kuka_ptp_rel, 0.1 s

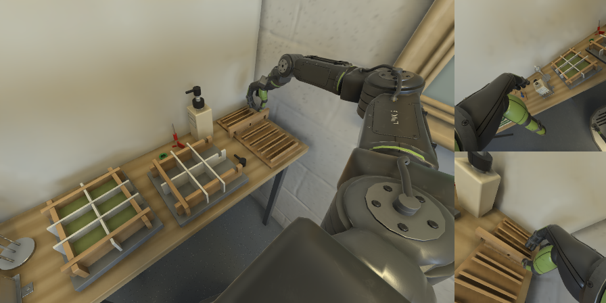R joints 84 75 -96 63 105 -43 -16, 520 -587 866, 0 2 -100, 100 -2 0, 26, tips 15 27 124, 24 67 125, 7 67 125, -10 40 66, -22 39 60. L joints 27 115 32 136 -58 86 -126, 250 258 1177, 0 0 -100, -100 0 0, 96, tips 15 12 123, 21 -106 124, 4 -106 125, -13 -107 122, -28 -104 102. Torso joints 372. Base. Head -41 47. Camera 80 -54 1341, 51 -45 -73, -66 -75 0

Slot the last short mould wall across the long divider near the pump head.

R: PTP_REL {A1 -0.42, A2 -0.11, A3 -0.06, A4 -0.12, A5 0.02, A6 0.53, A7 0.01}
